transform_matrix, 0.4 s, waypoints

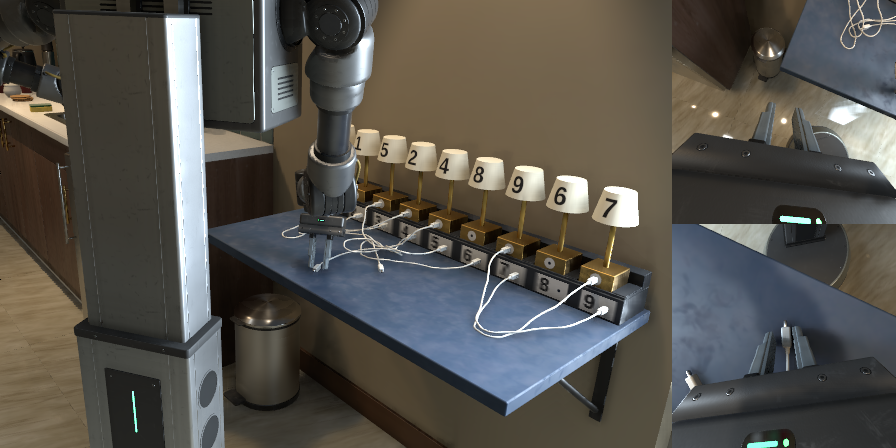R 418 -122 17, -41 -4 -91, -9 100 0, 25. L 410 332 200, 53 -22 -82, -39 -92 0, 25. Base. Camera -891 -546 604, 91 26 -33, 29 -96 3
right matrix: -0.908 -0.094 -0.409 0.418 -0.085 0.996 -0.040 -0.122 0.411 -0.002 -0.912 0.017; gripper: 0.025
left matrix: 0.757 -0.388 0.527 0.410 -0.317 -0.922 -0.222 0.332 0.572 0.001 -0.820 0.200; gripper: 0.025
base: 0.000 0.000 0.000

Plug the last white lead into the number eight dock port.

right matrix: -0.908 -0.094 -0.407 0.418 -0.085 0.996 -0.039 -0.121 0.409 -0.001 -0.912 0.017; gripper: 0.001
left matrix: 0.757 -0.388 0.526 0.410 -0.317 -0.922 -0.222 0.333 0.571 0.001 -0.821 0.200
